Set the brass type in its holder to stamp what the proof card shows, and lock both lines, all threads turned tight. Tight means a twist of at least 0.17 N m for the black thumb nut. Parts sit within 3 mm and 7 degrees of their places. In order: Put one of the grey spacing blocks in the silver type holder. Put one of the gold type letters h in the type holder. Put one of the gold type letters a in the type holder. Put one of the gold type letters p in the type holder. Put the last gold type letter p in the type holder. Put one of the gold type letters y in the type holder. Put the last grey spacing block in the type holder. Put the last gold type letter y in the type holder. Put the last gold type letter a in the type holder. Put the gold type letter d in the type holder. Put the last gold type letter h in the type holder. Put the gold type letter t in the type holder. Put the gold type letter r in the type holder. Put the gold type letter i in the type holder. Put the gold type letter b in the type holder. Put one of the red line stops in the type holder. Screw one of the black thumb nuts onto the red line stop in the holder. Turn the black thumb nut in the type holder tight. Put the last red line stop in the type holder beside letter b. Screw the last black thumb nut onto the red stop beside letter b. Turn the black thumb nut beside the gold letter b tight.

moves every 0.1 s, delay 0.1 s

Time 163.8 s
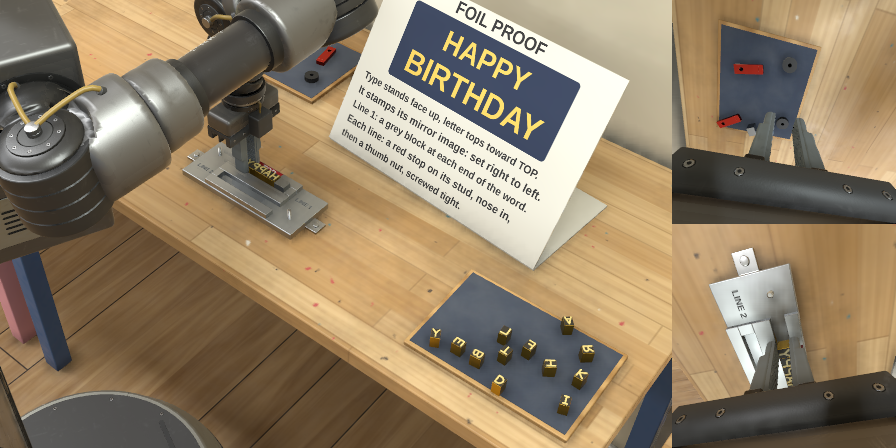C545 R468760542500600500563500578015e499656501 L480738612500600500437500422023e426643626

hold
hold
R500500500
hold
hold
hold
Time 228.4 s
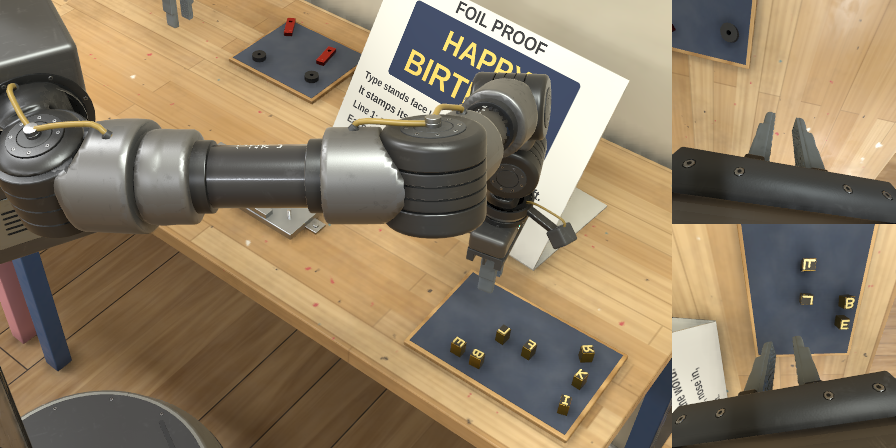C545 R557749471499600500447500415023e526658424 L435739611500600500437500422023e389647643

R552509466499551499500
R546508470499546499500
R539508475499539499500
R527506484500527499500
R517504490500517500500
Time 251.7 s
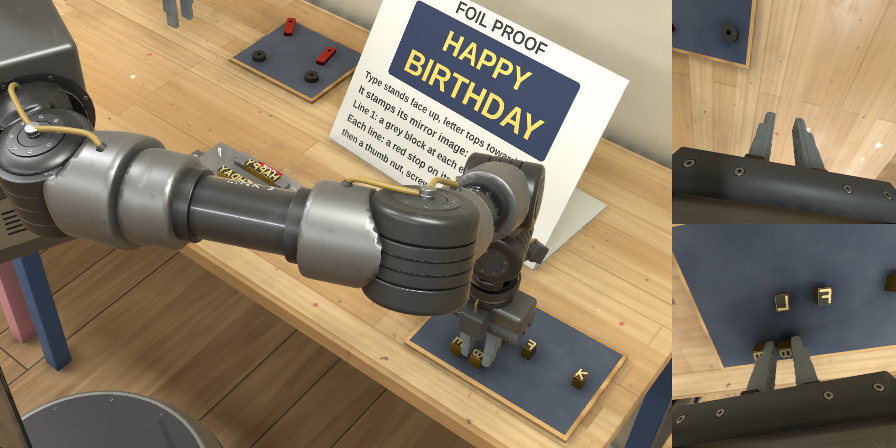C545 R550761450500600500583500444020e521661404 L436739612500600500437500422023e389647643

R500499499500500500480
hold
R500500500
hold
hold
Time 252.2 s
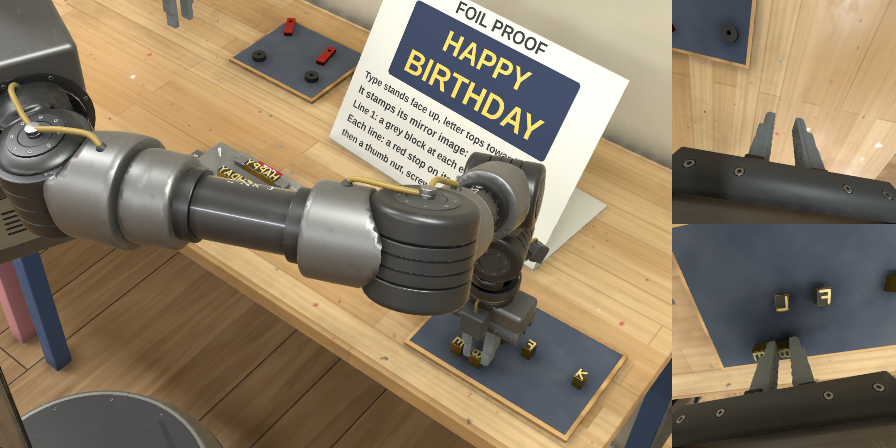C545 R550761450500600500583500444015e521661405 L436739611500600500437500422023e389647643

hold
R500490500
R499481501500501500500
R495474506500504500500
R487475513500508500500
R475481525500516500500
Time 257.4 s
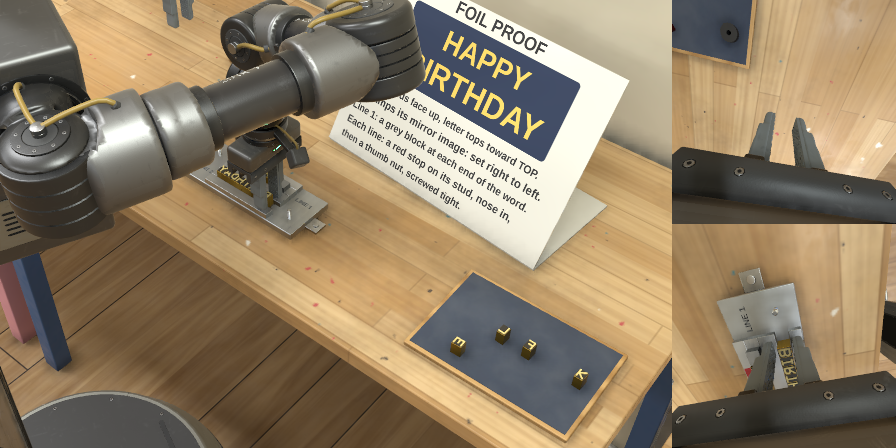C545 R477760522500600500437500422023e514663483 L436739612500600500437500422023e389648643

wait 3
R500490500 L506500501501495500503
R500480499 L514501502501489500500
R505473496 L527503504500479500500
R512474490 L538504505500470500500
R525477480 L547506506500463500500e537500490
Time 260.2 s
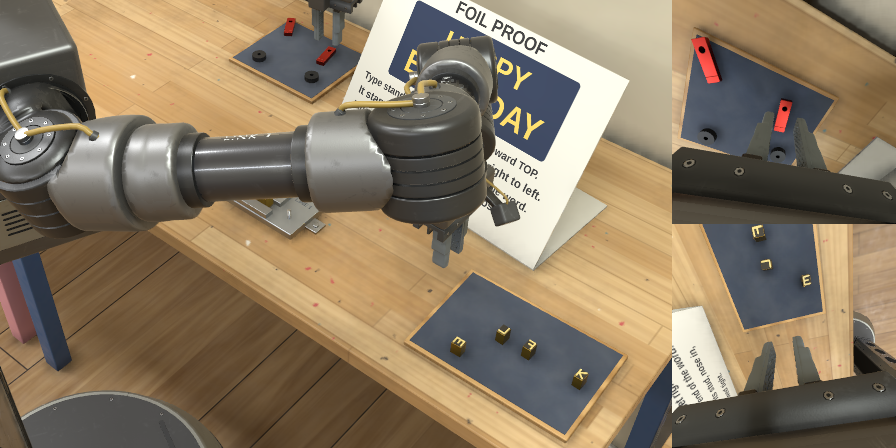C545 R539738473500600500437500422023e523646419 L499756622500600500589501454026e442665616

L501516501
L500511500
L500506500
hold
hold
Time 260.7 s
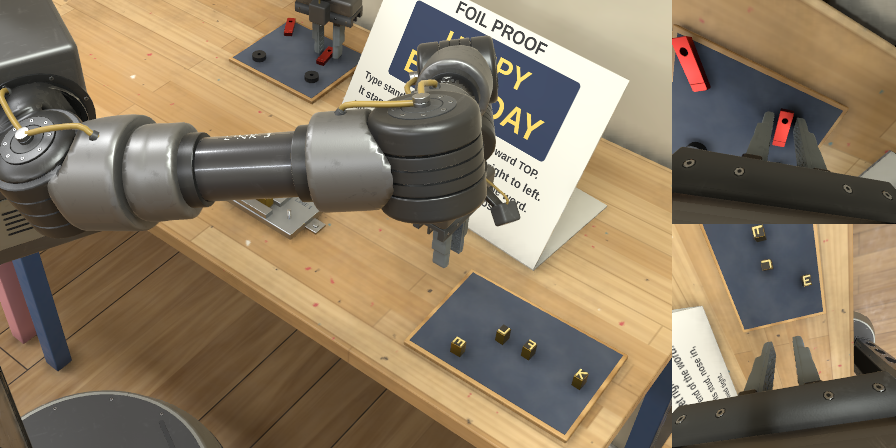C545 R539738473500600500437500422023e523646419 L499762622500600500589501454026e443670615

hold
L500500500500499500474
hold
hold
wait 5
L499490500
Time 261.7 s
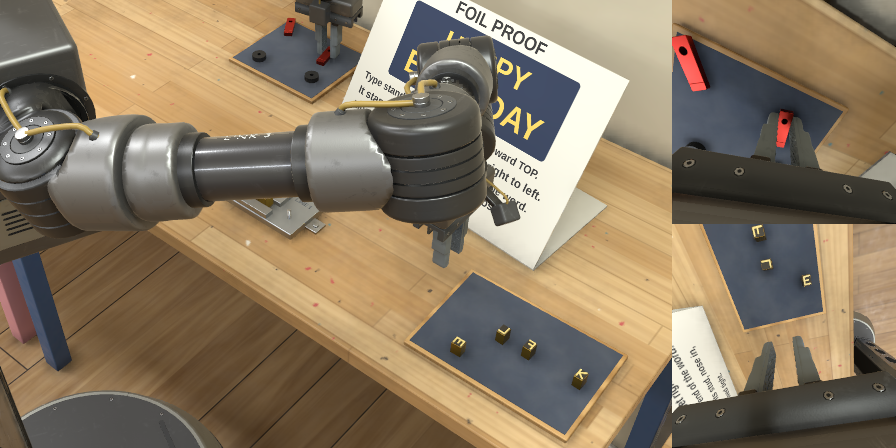C545 R539738473500600500437500422023e523646419 L499763622500600500589501455015e443670615

L499480499
L496474494500497499500
L491476485500492500500
L482482471500484500500e485482514
L475489458499478500500e485481513
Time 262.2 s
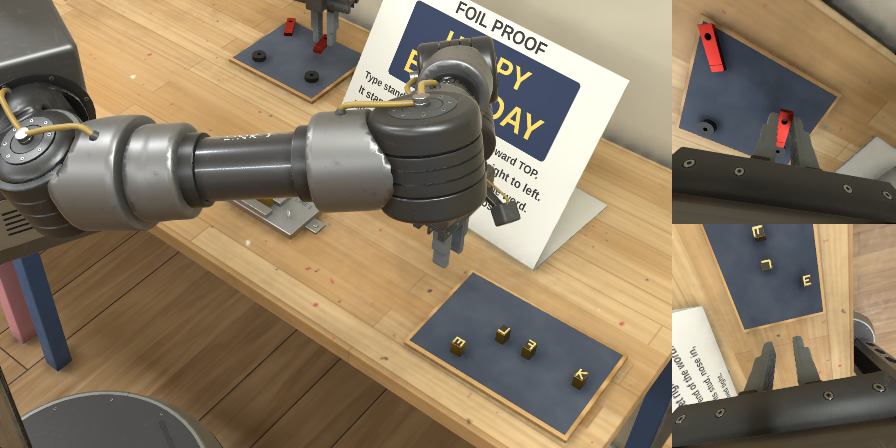C545 R539738473500600500437500422023e523646419 L497753618500600501592500462015e440664618

L468493448499472500500e486484511
L465495442499468501500e492488506
L463498439499467501500e497494502
L464499439499467501500e503492497
L463502439499467501500e510494490
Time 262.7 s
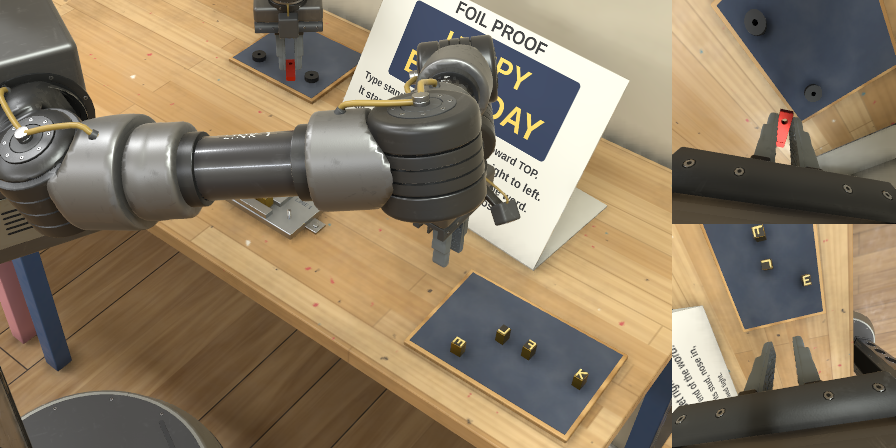C545 R539738473500600500437500422023e523646419 L481750592500600501599499510015e435657623

L463502439499466501500e516498484
L463505439500467501500
L465507441500468500500
L468507446499471500500e527499468
L473507456499475500500e524496470
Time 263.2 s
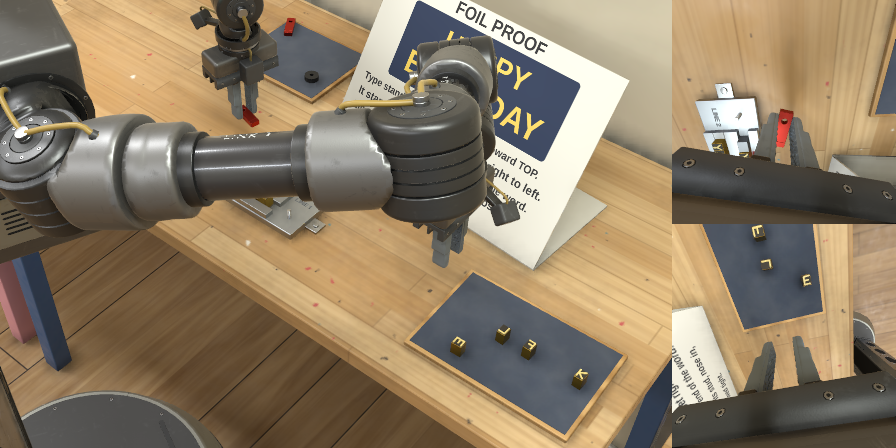C545 R539738473500600500437500422023e523646419 L464752563501600501579499561015e443658615

L481505469499482501500
L488504480499488501500
L495502491
L498501497500498500500
hold
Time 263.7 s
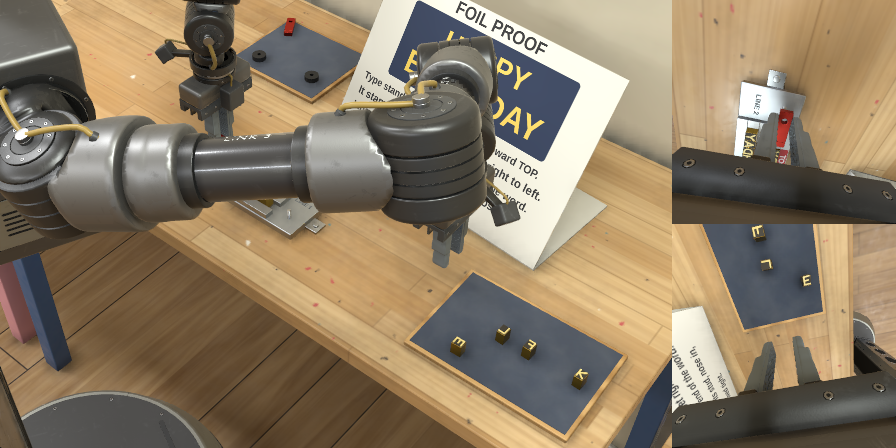C545 R539738473500600500437500422023e523646419 L457754551500600500563500578015e451658605

hold
L499503500
L499507501
L499511501
L500512501
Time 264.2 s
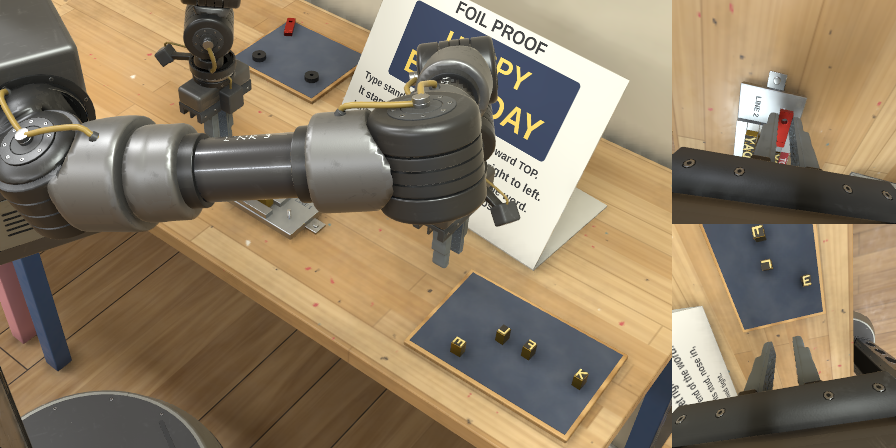C545 R539738473500600500437500422023e523646419 L457756551500600500563500578015e451659605

L500512500
L500511500
L500509500
L500506500
hold
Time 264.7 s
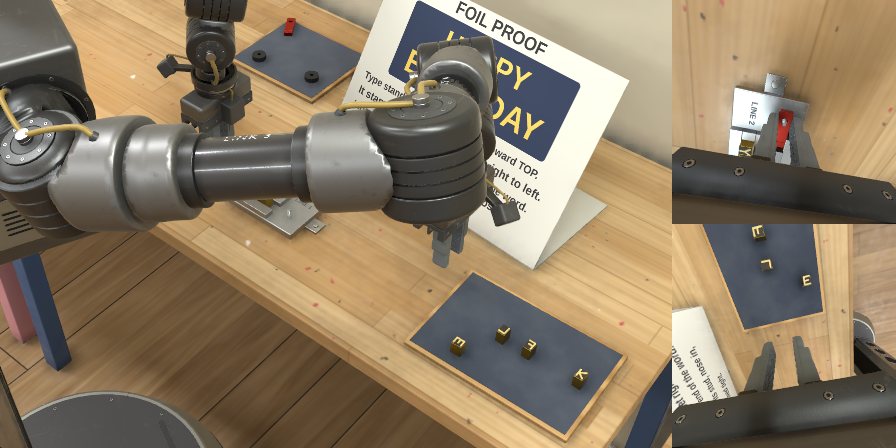C545 R539738473500600500437500422023e523646419 L457761551500600500563500578015e451664605

hold
hold
L500500500500500500511
hold
hold
hold
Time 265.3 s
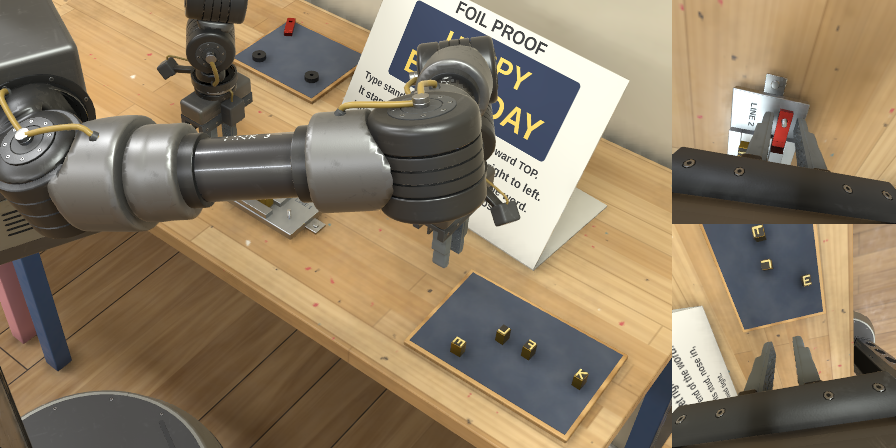C545 R539738473500600500437500422023e523646419 L457762551500600500563500578026e451665605

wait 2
L500490500
L501481501
L504475505
L508476512500500500509
L517482525500499500500e484481519
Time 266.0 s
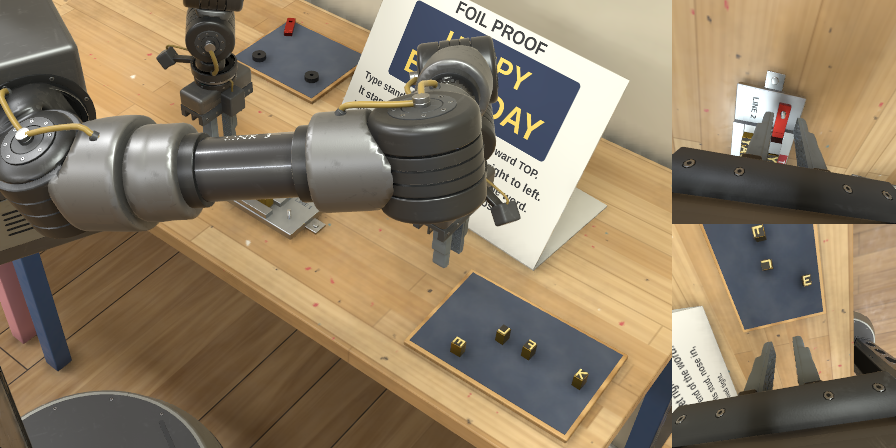C545 R539738473500600500437500422023e523646419 L457756552500600500563500578026e450660606

L525490537e480487523
L531496547500498500500e478493525
L534498551500498500500e479497523
L535500552500498500500e483499518
L535501552501498500500e489500511
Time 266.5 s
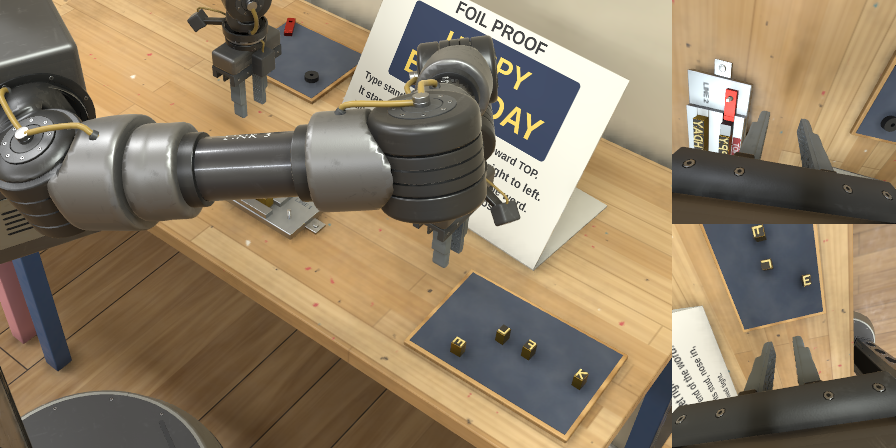C545 R539738473500600500437500422023e523646419 L470751570500600500561500579035e441654616

L535503552501498500500e492503509
L534505551501498499500e497505504
L530506546500498499500e501506500
L526506539e504506497
L519505527e505503495
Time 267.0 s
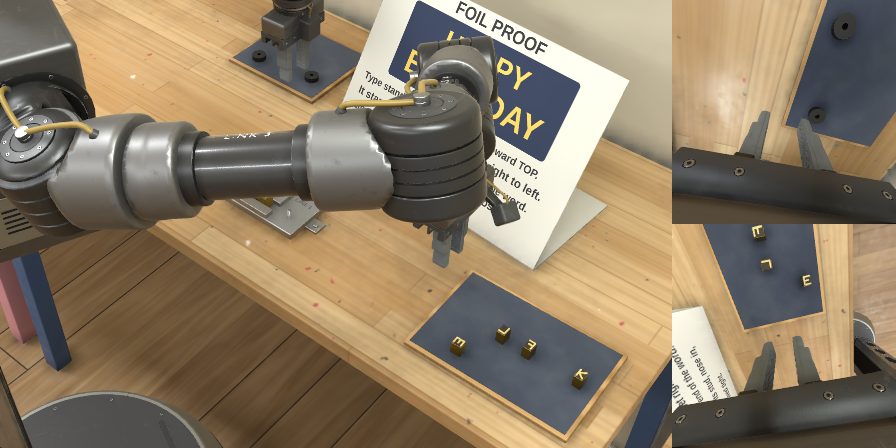C545 R539738473500600500437500422023e523646419 L486752595500600500558501581035e438655620

L512504515501499499500e504502496
L506502507e502501498
Le501500499
hold
L499500500
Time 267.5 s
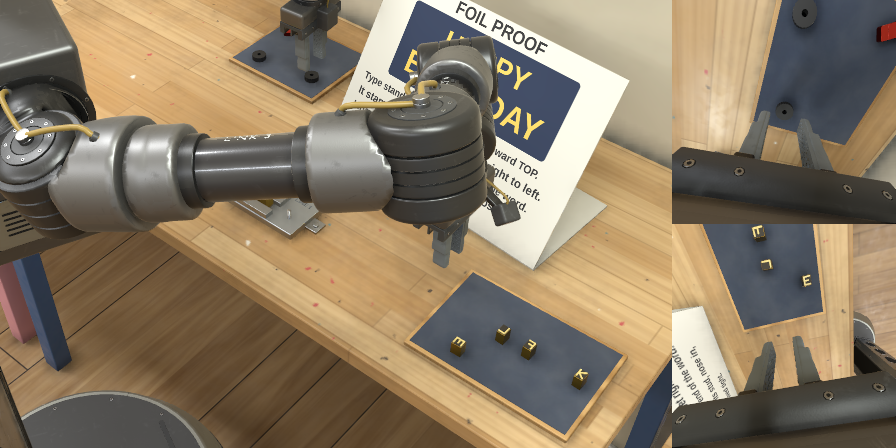C545 R539738473500600500437500422023e523646419 L492754603500600500557500582035e439657618

hold
L500504500
L499513500
L499519501
L499519501
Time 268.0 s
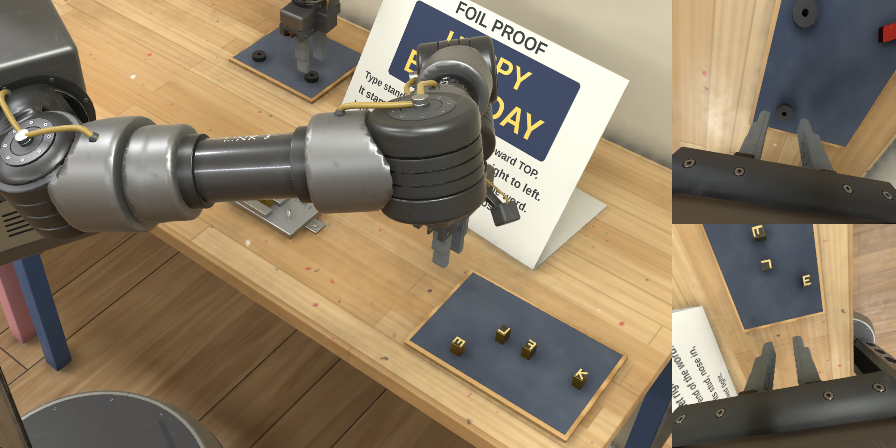C545 R539738473500600500437500422023e523646419 L492756603500600500557500582035e439658618

L501514500
L500509499
L500503499500500500500
L500501500
L500500500500500500465
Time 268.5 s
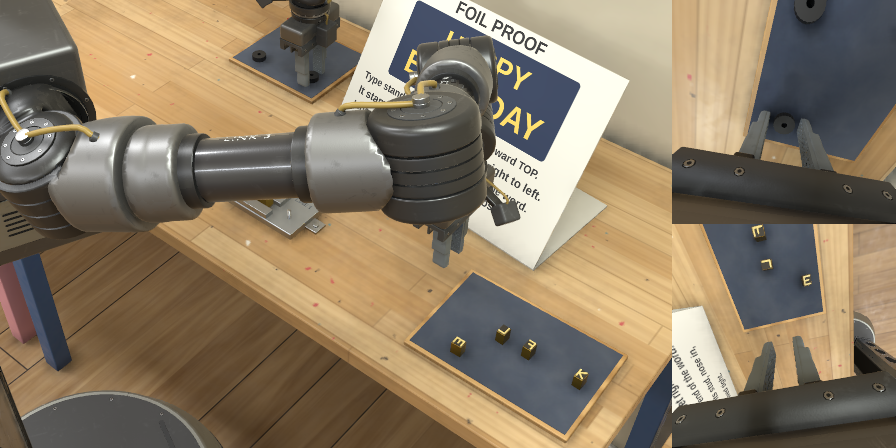C545 R539738473500600500437500422023e523646419 L492762603500600500557500582035e440662618

hold
hold
hold
hold
hold
L500490500
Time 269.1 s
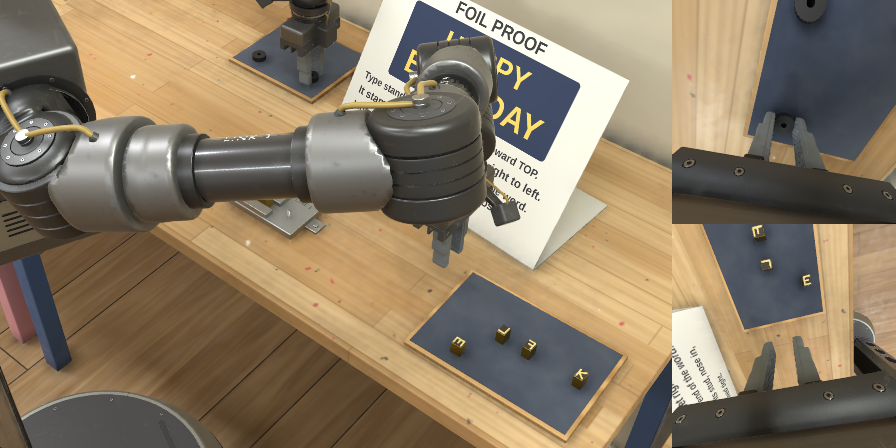C545 R539738473500600500437500422023e523646419 L492762603500600500557500582024e440662618

L499481499
L496474495500499500500
L490476487500498500500
L482482475500496501500
L475490464500494501500
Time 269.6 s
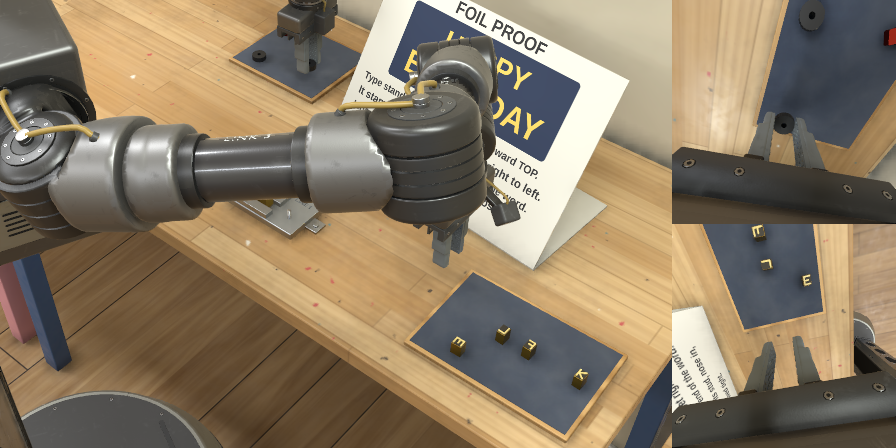C545 R539738473500600500437500422023e523646419 L490754601500600500556499583024e438657619

L468495454500493501500e498496502
L465497449499492500500e501498499
L464499447499492500500e507500493
L463502447499491501500e511504490
L463503447500491501500e518506482
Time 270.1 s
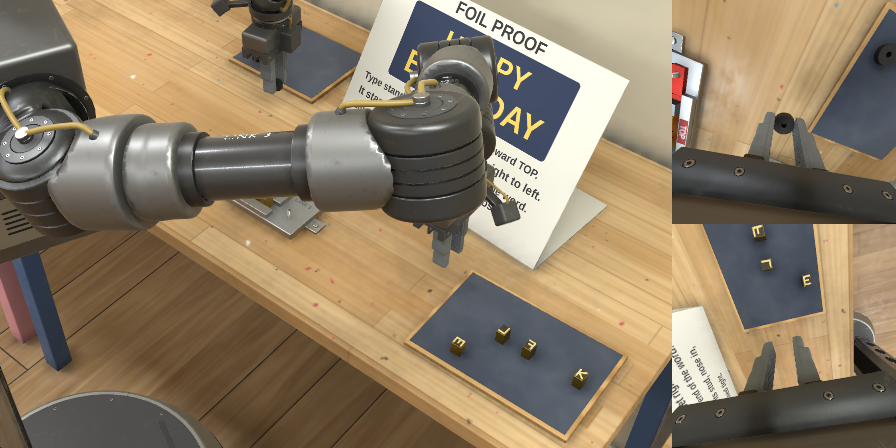C545 R539738473500600500437500422023e523646419 L475751580501600500546499589024e438655619

L464505449500492501500e521507479
L468506453500493500500e523507475
L473506461499494500500
L481505473499495500500
L488503484
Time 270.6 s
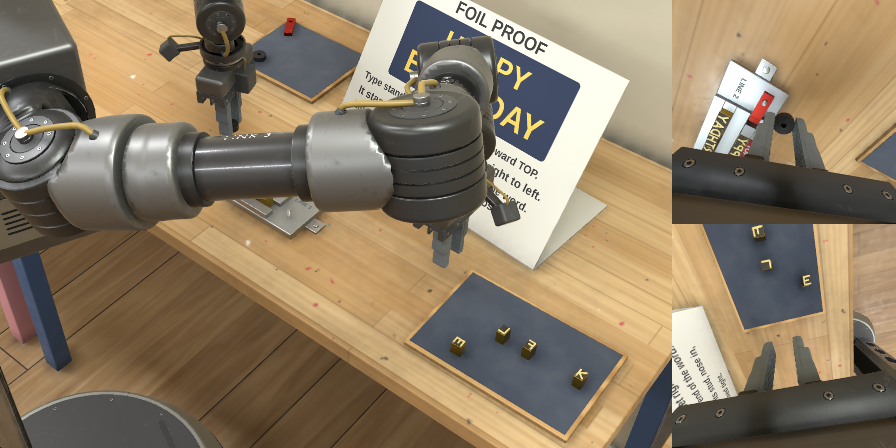C545 R539738473500600500437500422023e523646419 L459753556500600501534499594024e448658609

L495502493
hold
hold
hold
L499504500
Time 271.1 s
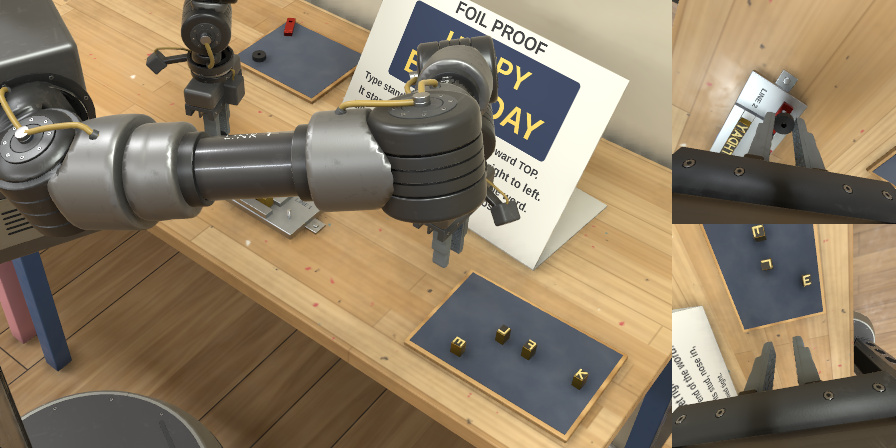C545 R539738473500600500437500422023e523646419 L456754552500600500532500595024e450660606

L499508500
L499510500
L500508500
L500506500
L500505500
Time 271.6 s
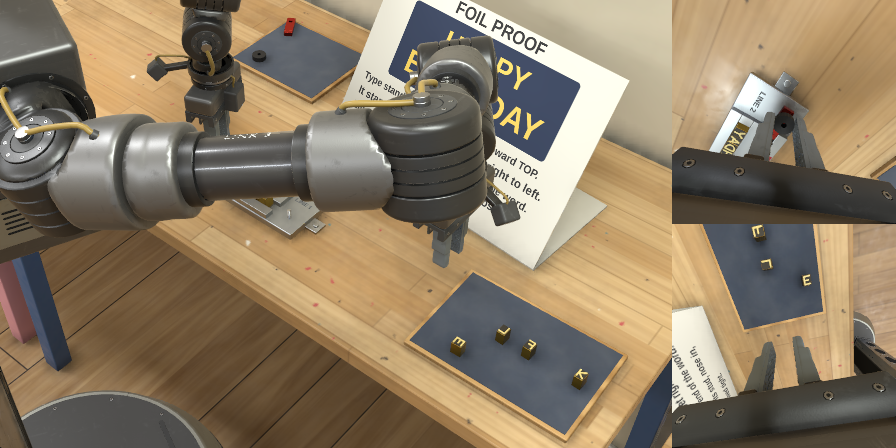C545 R539738473500600500437500422023e523646419 L456758552500600500532500595024e450663606

hold
hold
hold
L500500500500524500500
L500500500500549500500
L500500500500563500500e501497497
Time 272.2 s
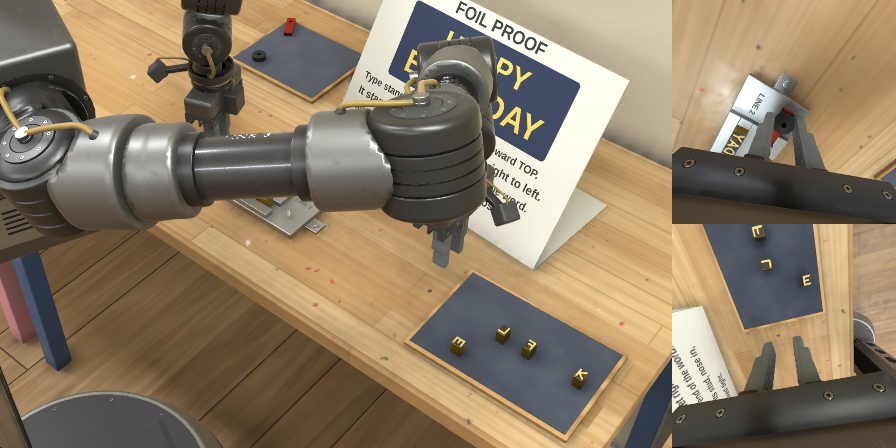C545 R539738473500600500437500422023e523646419 L456759552500600500541500591024e450664606

L501500500500564500500
L501500499500564500500
L500500499500565500500e502495496
L500500499500565500500
L500500499500565500500
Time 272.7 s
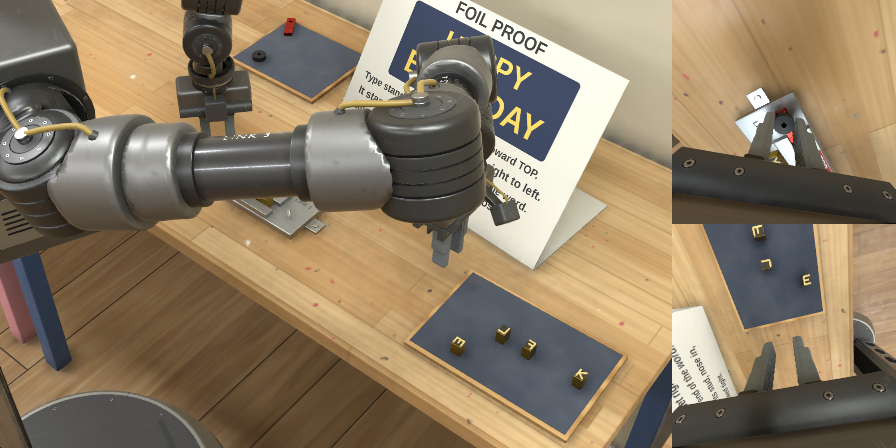C545 R539738473500600500437500422023e523646419 L456759552500600500600500507024e451662605

L500500499500565500500
L500500499500565500500
L500500499500566500500e501496498
L500500499500566500500
L500500499500566500500
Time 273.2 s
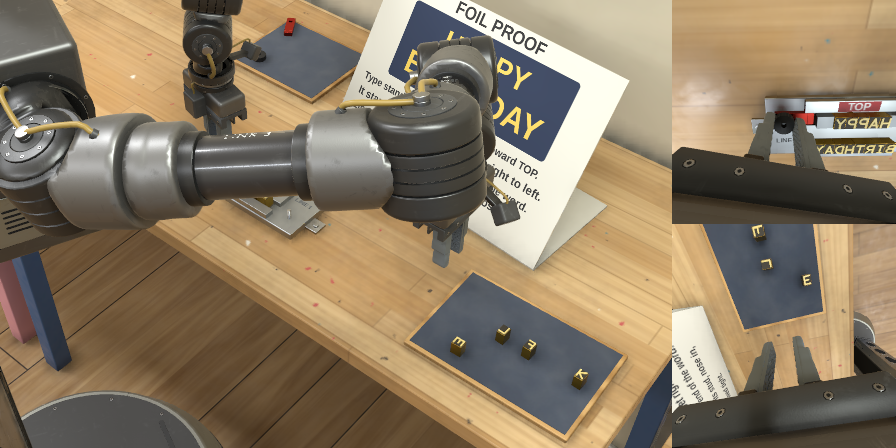C545 R539738473500600500437500422023e523646419 L456759552500600500551500414024e451661605

L499500499500564500500e501496498
L499500499500565500500
L499500499500566500500
L499500499500565500500
L499500500500565500500e501497497
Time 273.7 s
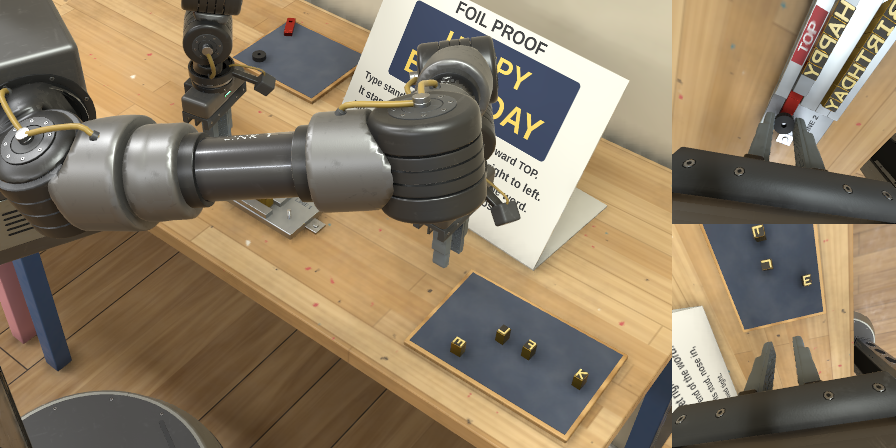C545 R539738473500600500437500422023e523646419 L456759552500600500445500417024e451660604

L499500500500565500500
L499500500500565500500
L499500500500565500500
L499500500500565500500e501496498
L499500500500565500500
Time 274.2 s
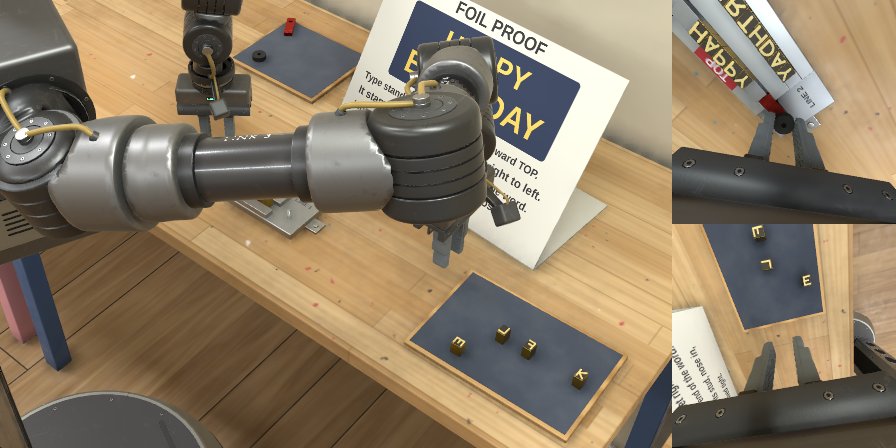C545 R539738473500600500437500422023e523646419 L456759551500600500401500512024e451659604

L500500500500561500500
L500500500500540500500
L500500500500518500500
hold
hold
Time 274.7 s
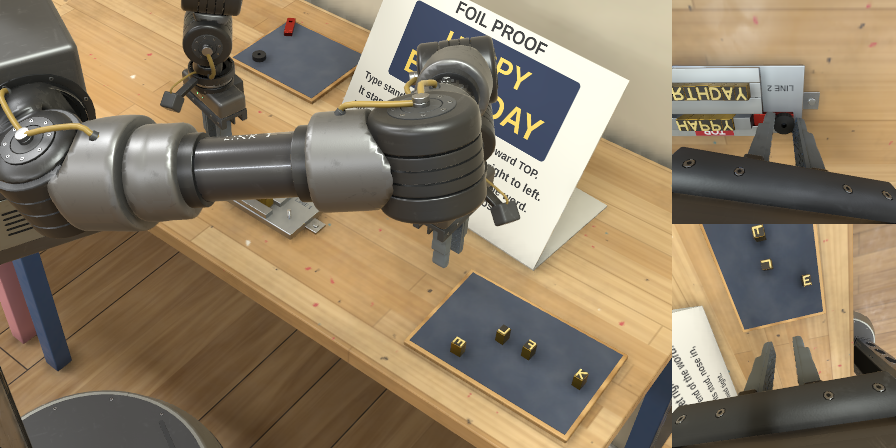C545 R539738473500600500437500422023e523646419 L456759552500600500440500580024e452658603

hold
L500500500500500500510
L500500500500500500507
hold
hold
L500500500500486500500
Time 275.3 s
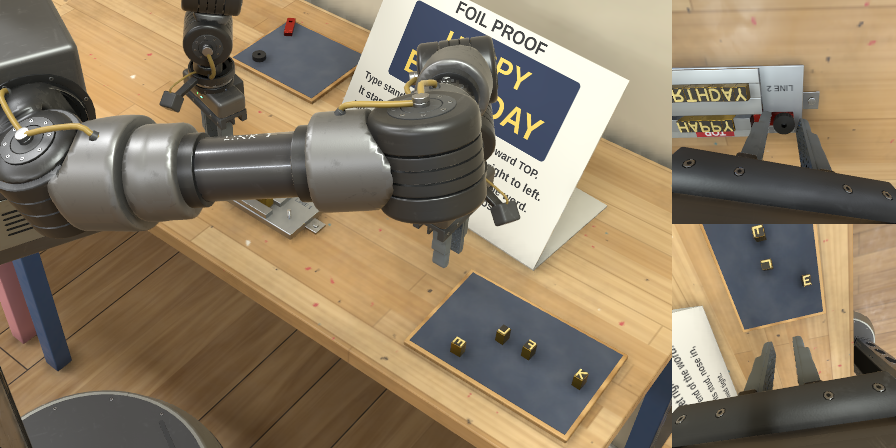C545 R539738473500600500437500422023e523646419 L456759552500600500440500580031e452658603

L500500500500462500500e500500500
L500500500500444500500
L500500500500437500500
L500500500500435500500e499502502
L500500500500434500500
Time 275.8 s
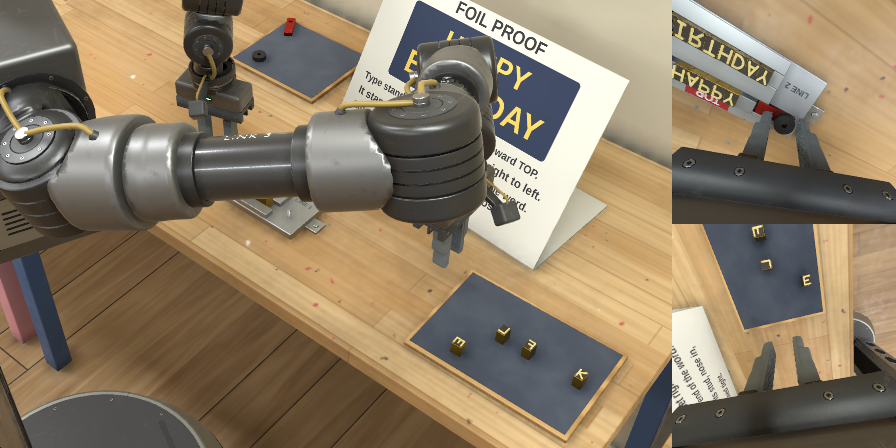C545 R539738473500600500437500422023e523646419 L456759552500600500404500528031e452659604

L499500500501434500500
L499500500501434500500e501502499
L500500500500435499500
L500499500500435499500
L500500500500434500500
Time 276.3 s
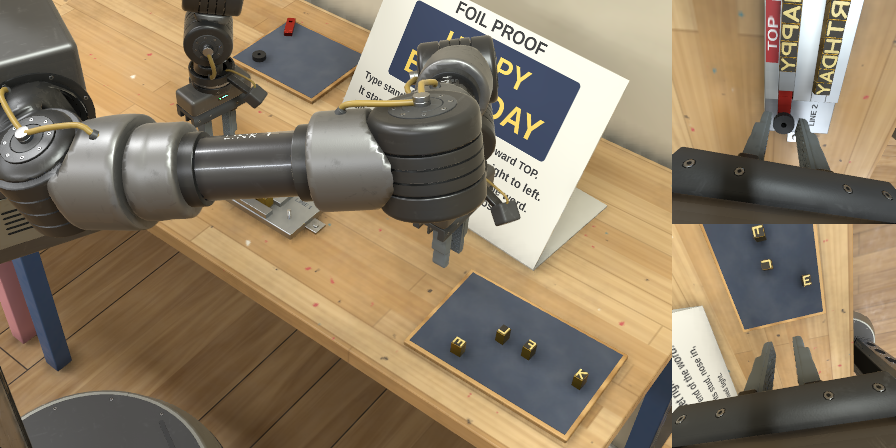C545 R539738473500600500437500422023e523646419 L456759552500600500433500426031e452660604

L500500500500435500500e500501500
L500500500500435500500
L500500500500435500500
L500500500500434500500
L499500500500434500500e500500500
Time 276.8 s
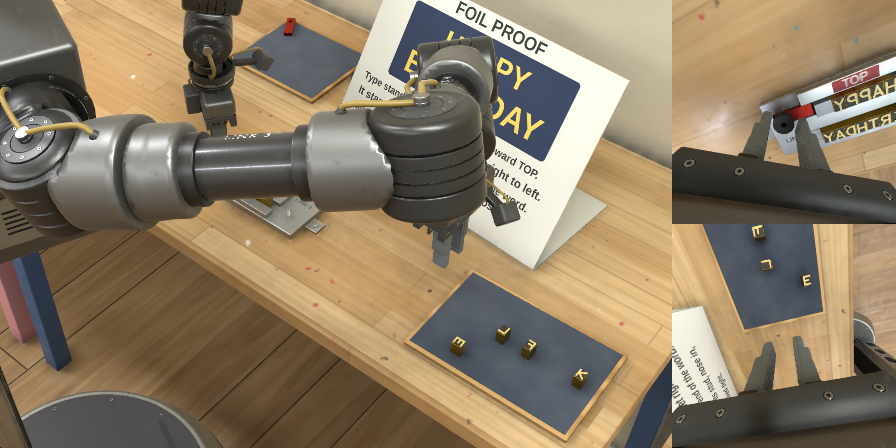C545 R539738473500600500437500422023e523646419 L456759551500600500537500407031e451661605

L500499500500434500500
L500499500500435500500
L500500500500434500500
L500500500500435500500
L500500500500434500500e500501500
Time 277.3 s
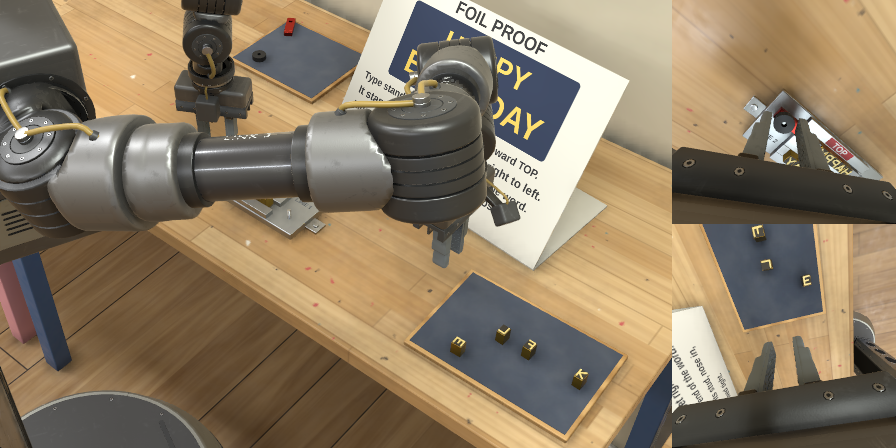C545 R539738473500600500437500422023e523646419 L456759551500600500600500493031e451663606

L500500500500435500500
L500500500500435500500
L500500500500434500500
L499500500500448500500
L499500500500471500500e501499498
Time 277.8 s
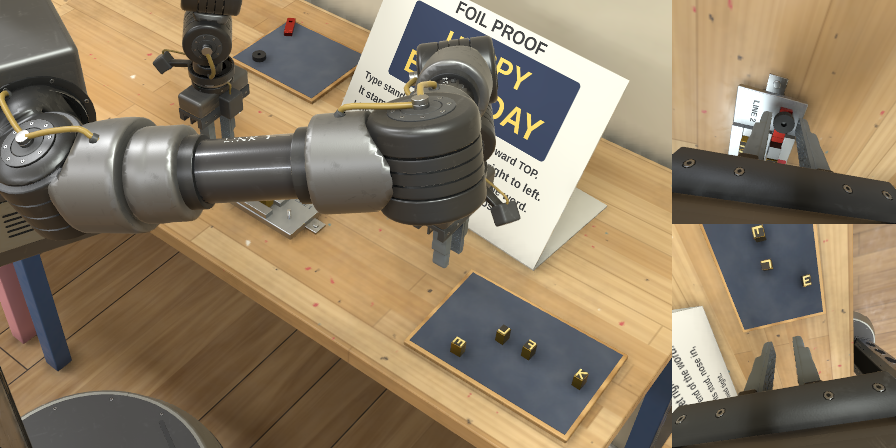C545 R539738473500600500437500422023e523647419 L456759552500600500550500587031e450664606

hold
hold
hold
L500500500500500500469
hold
hold
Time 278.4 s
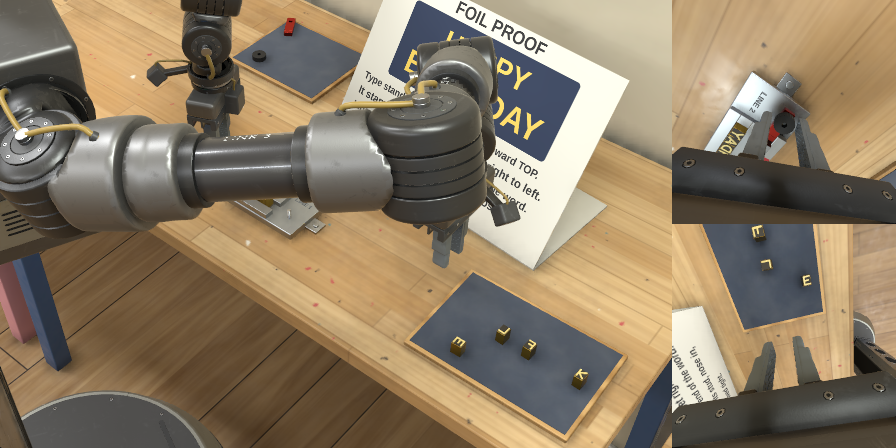C545 R539738473500600500437500422023e523646419 L456759552500600500526500596031e451664606

hold
hold
hold
L500500499500505500500
L500500499500525501500
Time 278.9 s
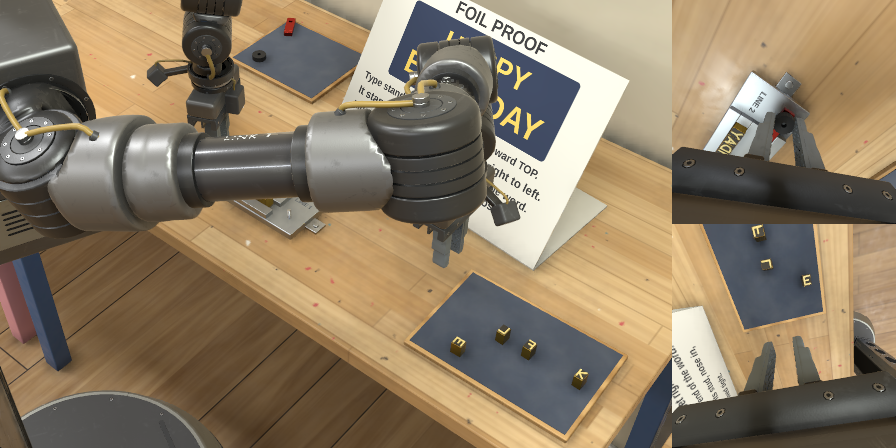C545 R539738473500600500437500422023e523646419 L456759552500600500527500596023e451664606

L500500500500547501500
L500500500500561500500
L500500499500564500500e501497499
L500500499500565500500
L500500499500564500500e501496499
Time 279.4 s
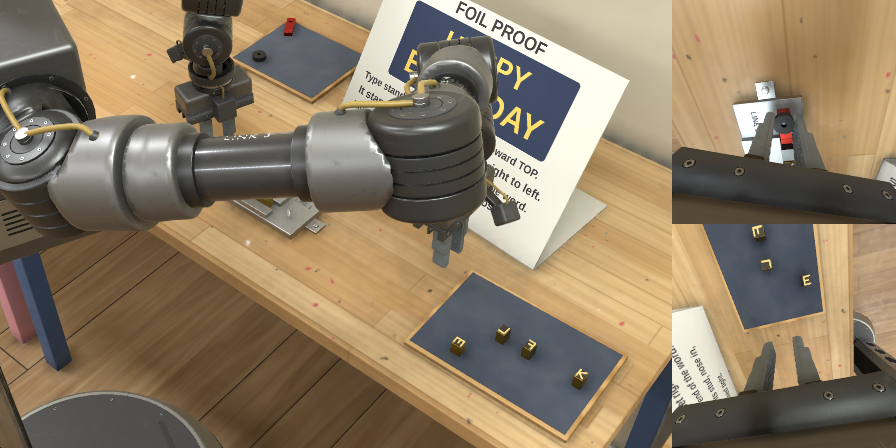C545 R539738473500600500437500422023e523646419 L456759552500600501590500543023e451664605

L500500499500566500500
L500500499500565500500e501495498
L500500500500564500500
L500500500500565501500
L500500500500565501500
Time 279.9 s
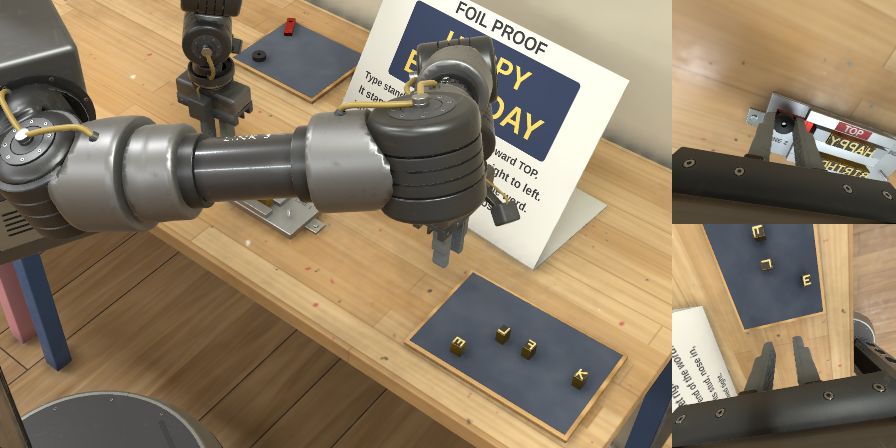C545 R539738473500600500437500422023e523646419 L456759552500600500579500439023e451662605

L500500500500566500500e501495498
L500500500500565500500
L500500499500565500500
L500500500500564500500
L500500500500565500500
